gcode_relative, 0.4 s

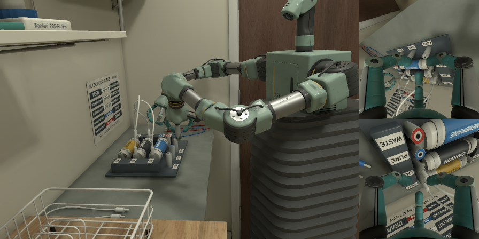R 537 -467 123, 47 18 -87, 78 37 50, 33, tips 0 -25 133, 21 12 132, -21 12 132. L 504 -105 174, -13 -41 -90, 28 86 -43, 32, tips 0 24 133, 21 -13 132, -21 -13 133. Base. Camera 777 1004 552, -23 -93 -27, -96 26 -6

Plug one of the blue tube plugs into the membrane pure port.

T1 G91 G1 X-9.0 Y-2.7 Z27.2 A0.1 B-1.4 C-0.1 S33.4
T2 G91 G1 X-0.4 Y-0.1 Z0.1
